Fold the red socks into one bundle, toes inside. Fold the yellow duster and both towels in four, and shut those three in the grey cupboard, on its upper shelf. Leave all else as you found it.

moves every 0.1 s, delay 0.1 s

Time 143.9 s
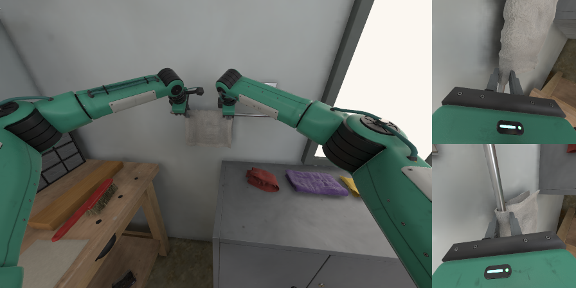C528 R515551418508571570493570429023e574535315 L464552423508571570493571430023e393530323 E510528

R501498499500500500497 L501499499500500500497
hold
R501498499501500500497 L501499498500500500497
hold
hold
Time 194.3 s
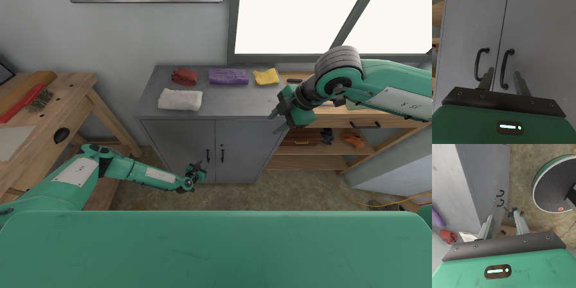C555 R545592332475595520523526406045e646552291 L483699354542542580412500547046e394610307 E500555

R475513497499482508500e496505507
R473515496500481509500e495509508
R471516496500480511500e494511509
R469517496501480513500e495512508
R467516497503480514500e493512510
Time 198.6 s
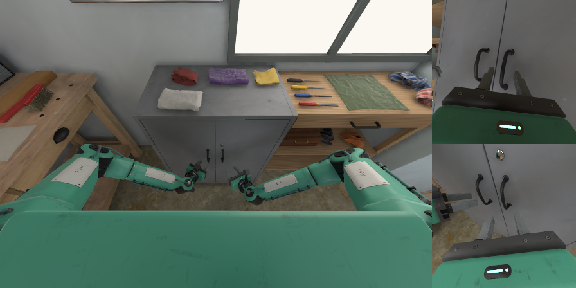C555 R519692341457542580588500547045e613609303 L483699354542542580412500547046e394610307 E500555

hold
R496501506500500500497 L501499502500500500496
R492503514500500500496 L502499505500500500492
R488505521 L504499509
R485508525500499499497 L505499510
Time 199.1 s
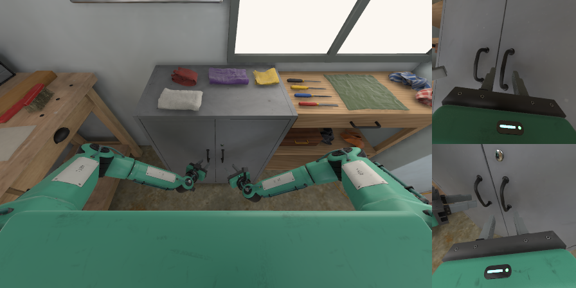C555 R517693345457542580588500547041e612610304 L483699356542542580412500547038e394610308 E500555

R484510527 L505500510
R485510526500500500497 L505501510500500500497
R487510523e479504508 L505503509
R488509521 L505504508
R491507516 L504504505
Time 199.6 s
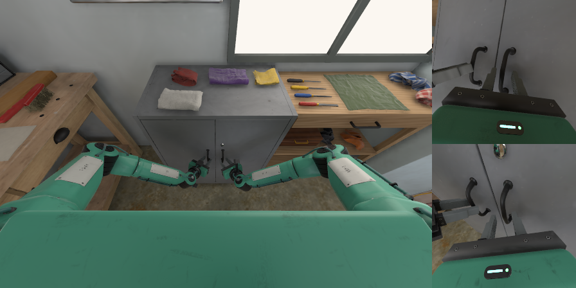C555 R509699359457542580588500548035e601612309 L486700361542542580412500547035e398611309 E500555

R494506510 L503503503
R497502505 L501501501
R499500501
hold
R500499499500500500465 L500499500500500500465
hold
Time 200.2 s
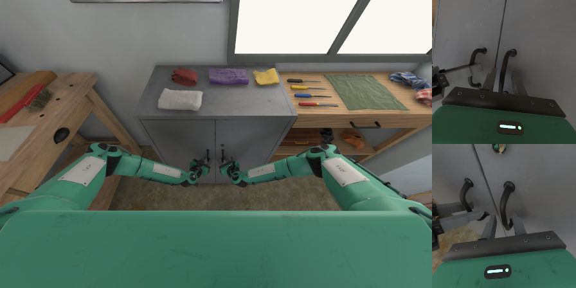C555 R507701363457543580588500547035e597614310 L487702363542542580412500547035e400612309 E500555

hold
R499499499 L497499501
hold
hold
R499499496
R500499494
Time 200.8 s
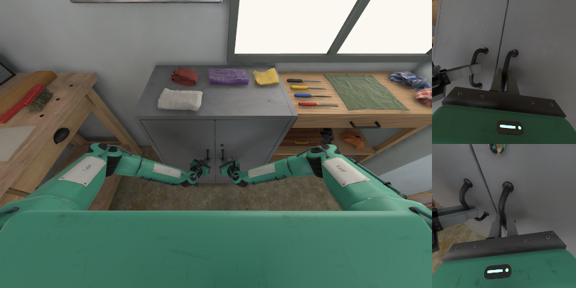C555 R507701364457543580588501547012e597614310 L488702362543543580412501547012e400612309 E500555

R500499491
R500499489
R501499488
R500499489
R500499491
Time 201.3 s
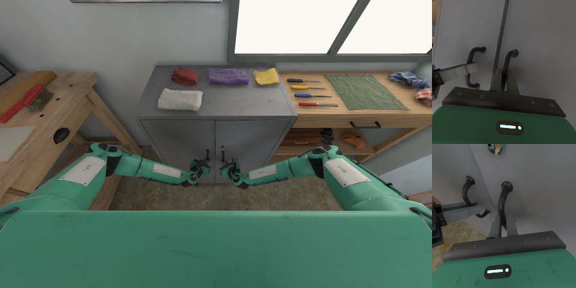C555 R508701360457543579588501547012e598614309 L488702362543543580412502547012e400612309 E500555

hold
hold
hold
R500499493 L496499498
R501499489 L496499494
R502499483 L495499491
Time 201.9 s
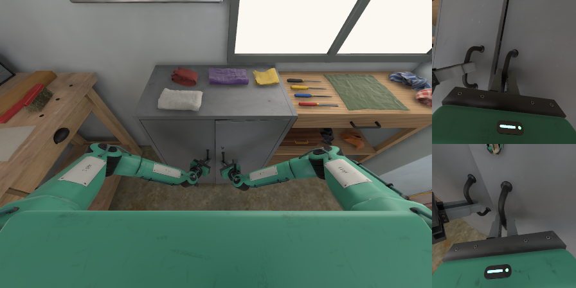C555 R508701358457543579588501547012e599614308 L488702362543543579412502547012e400612309 E500555

R503499480e503502497 L494499487
R505499476 L494499483
R506499475 L492499480
R508499473 L491499475e492502494
R510499471 L488499471e491502493
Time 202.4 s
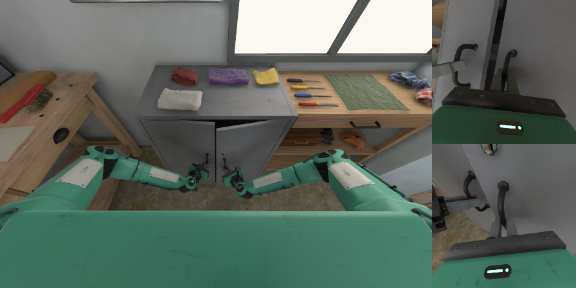C555 R511701347457543579588501547012e603615305 L486702354543543579412502547012e397613307 E500555

R512499469 L486499468
R514499467e517506482 L484499466e481508481
R517499467e521508476 L480499465e476510474
R518499467 L477499464
R520498468 L475499464
